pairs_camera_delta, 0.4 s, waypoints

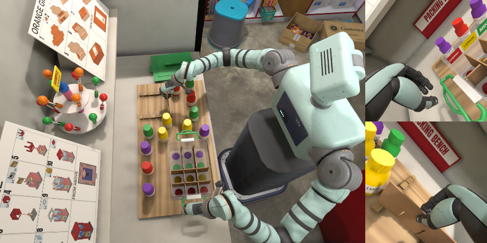R -78 -125 1187, -1 44 90, -99 9 -6, 0, tips 13 33 104, 18 44 106, 3 44 105. L 37 335 890, -1 44 90, 99 -9 5, 14, tips 12 -26 105, 18 -52 105, 3 -53 105. Base. Camera 1109, 1 -44 -90

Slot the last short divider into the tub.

R: position x=+6 y=-23 z=-82 rotation rx=-0.5 ry=-6.2 rz=-14.0 thumb thumb_x=+1 thumb_y=+12 thumb_z=-4 index index_x=-1 index_y=-10 index_z=-4 middle middle_x=+1 middle_y=-3 middle_z=-2 | L: position x=+0 y=+0 z=+0 grip=+1 thumb thumb_x=+0 thumb_y=+0 thumb_z=+0 index index_x=+0 index_y=+0 index_z=+0 middle middle_x=+0 middle_y=+0 middle_z=+0
